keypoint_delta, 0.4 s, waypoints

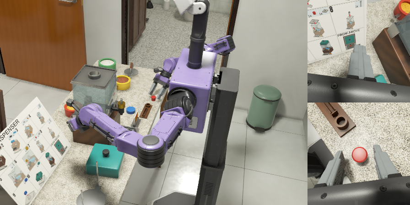R 65 1172 1751, -44 76 -48, -74 1 68, 54. L -310 994 1211, -52 71 48, 68 0 73, 0. Base. Camera 1206, 3 57 82, 100 -5 0

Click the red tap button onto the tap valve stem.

R494509493472502529530501474 L513404544521501514517501519 B500500501
